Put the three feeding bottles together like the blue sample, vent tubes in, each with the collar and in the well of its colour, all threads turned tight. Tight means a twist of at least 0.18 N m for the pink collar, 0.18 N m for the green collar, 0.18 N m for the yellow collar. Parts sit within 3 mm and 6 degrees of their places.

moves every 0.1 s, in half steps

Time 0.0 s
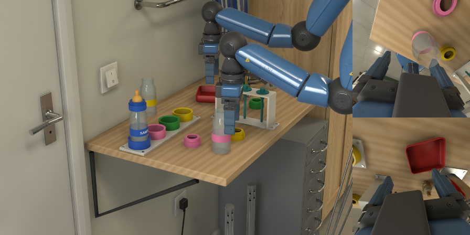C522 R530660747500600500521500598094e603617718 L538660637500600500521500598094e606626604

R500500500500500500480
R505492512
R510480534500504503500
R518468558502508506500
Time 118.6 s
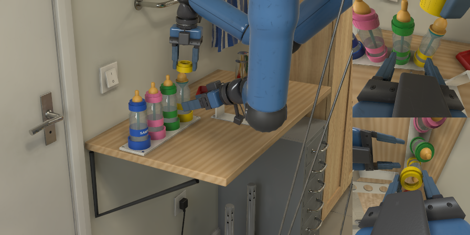C522 R505634697495600503401495513050e576602657 L510661689424538553558500582068e552626576

R485476562498426491500 L516506584
R493494544500420494500 L498510565
R496506524501414496500 L485512544
R500512510501416496500 L487508519500502498500
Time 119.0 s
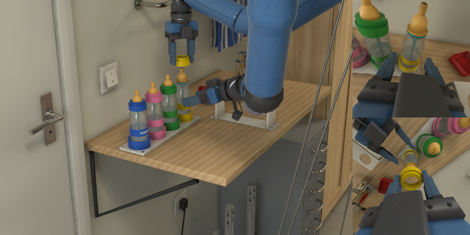C522 R503633706499600500412499453050e570593664 L509663702424538554558500581068e552620592

R500510502500426498500 L495500505
R500506498500454500500 L499498498
hold
hold
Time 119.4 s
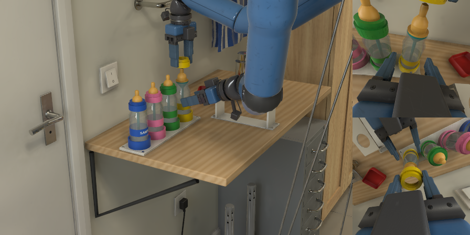C522 R503635706500600500428500430050e570593665 L509663702425538554559500581068e552620593

hold
hold
hold
R500500500
hold
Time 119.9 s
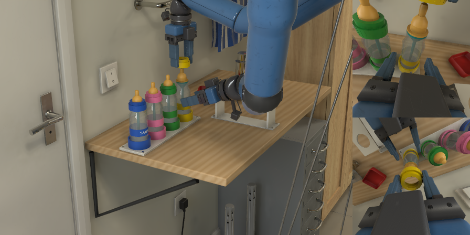C522 R503635706500600500428500430050e570593665 L509663702425538554559500581068e552620593

R500500500
hold
hold
R500516500 L487506509
R500534500 L475512518
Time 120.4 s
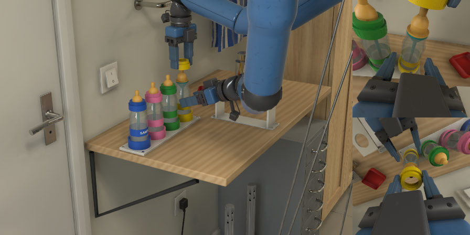C522 R503638706500600500428500430050e570593665 L507664703425538554559500581068e551619594

R500542500 L471514524
R500540502 L472514522
R500536500 L475512517
R502530499 L483508512
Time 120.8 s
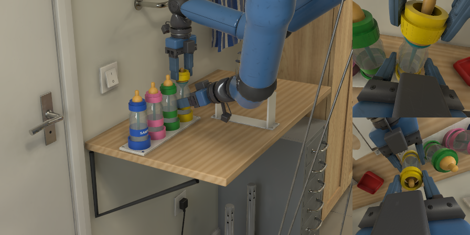C522 R503646706500600500428500430050e571594664 L501667708425538554559500581068e549616601

R500526498 L492504506
R500520500 L500500500500500502481
R500512498 L500498498
L500500500
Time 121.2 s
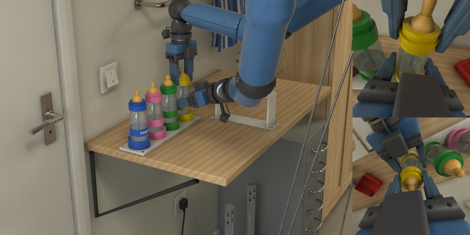C522 R503650706500600500428500430050e571594664 L501667708425537554559501581068e549615602

hold
hold
hold
hold
hold
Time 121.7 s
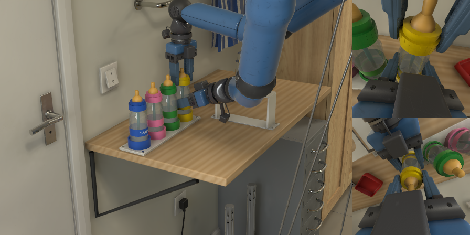C522 R503650706500600500428500430050e571594664 L501667708425537554559501581054e549615603

R500504500500544500500
R500504500500590500500
R500504500500608500500
R500502498500610500500
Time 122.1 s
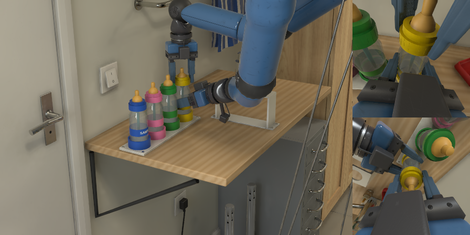C522 R503650706500600500401500487050e571594664 L501667708425537554559501581054e549615603

R500502498500610500500
R500502498500610500500
R500502500500608500500
R498502500500608500500
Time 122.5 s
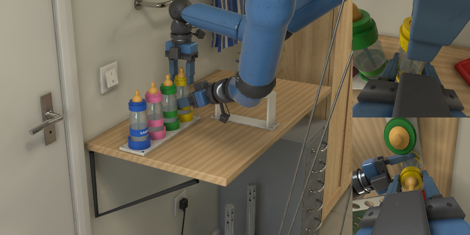C522 R504650706500600500424500564050e571595664 L501667708425537554559501581054e549615603

R498502500500610500500
R498502500500610500500
R498502500500608500500
R500502500500608502500
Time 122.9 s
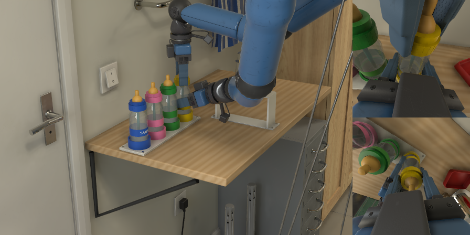C522 R504650706500600500496500600050e571594664 L501667708425538554559500581054e549615603

R500502500500610502500
R498500500500610500500
R498500500500608500500
R498500500500608500500
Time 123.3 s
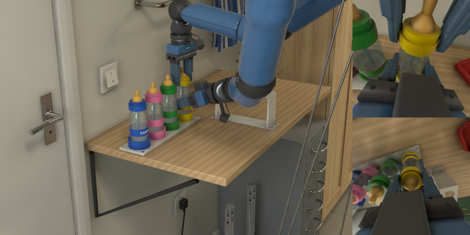C522 R504650706500600500571500570050e571594664 L501667708425538554559501581054e549615603

R500500500500608500500
R500500500500608502500
R500500500500608502500
R500500500500608500500
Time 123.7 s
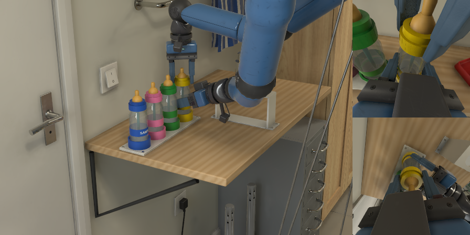C522 R504650706500600500600500496050e571595664 L501667708425537554559501581054e549615603

R500500500500608500500
R500500500500608500500
R500500500500608500500
R500498500500608500500
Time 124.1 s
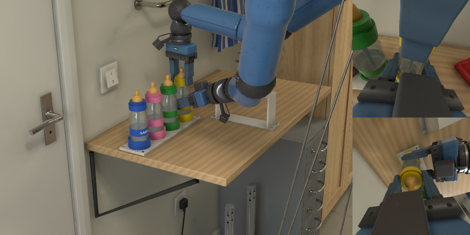C522 R503650706500600500565500424050e571594664 L501667708425537554559501581054e549615603

R500498500500608500500
R500498500500610500500
R500498500500610500500
R500498500500600500500
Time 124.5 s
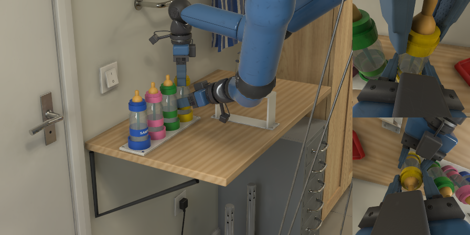C522 R503650706500600500488500401050e571594664 L501667708425537554559501581054e549615603

R500498498500562500500
R500498498500522500500
hold
hold
R500498500500500500512
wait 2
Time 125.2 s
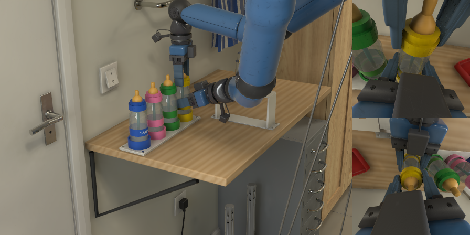C522 R503650706500600500470500405050e571594664 L501667708425537554559500581054e549615602

hold
hold
hold
R502500499500476500500
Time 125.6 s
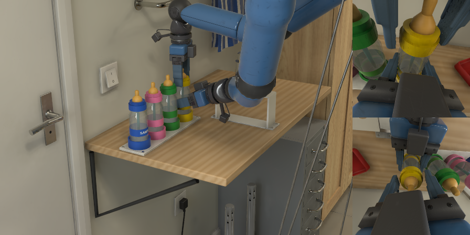C522 R503650706500600500470500405062e571594664 L501667708425537554559501581054e549615603

R502500500500432500500
R500500500500404500500
R500500500500396500500
R500500500500394500500
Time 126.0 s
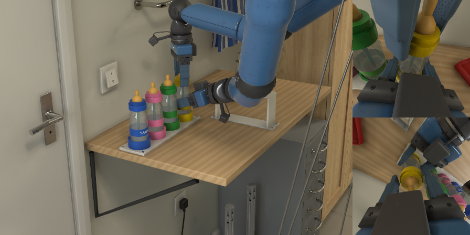C522 R503650706500600500533500405062e571594664 L501667708425537554559501581054e549615603

R500500500500394500500
R500498500500394500500
R500498500500394500500
R500500500500392500500
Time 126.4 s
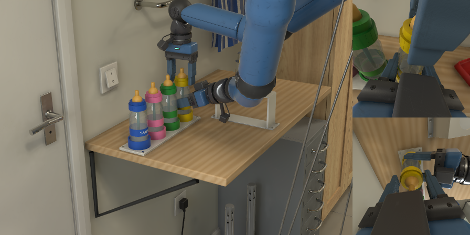C522 R503650706500600500591500459062e571594664 L501667708425537554559501581054e549615603

R500500500500392500500
R500500498500394500500
R500500500500394500500
R500500500500394500500
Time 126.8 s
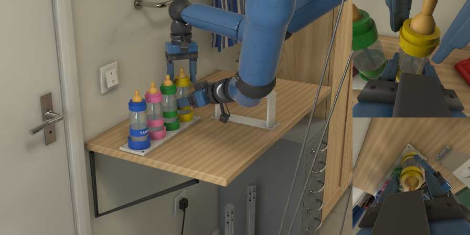C522 R503650706500600500592500538062e571595664 L501667708425537554559501581054e549615603

R500498500500394500500
R502500500500394500500
R500500500500394500500
R500500500500394500500
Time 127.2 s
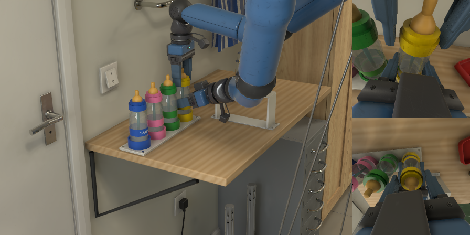C522 R503650706500600500536500593062e572595664 L501667708425537554559501581054e549615603

R500498500500394500500
R500498500500394500484
R500500498502394500500
R500500498502418500500
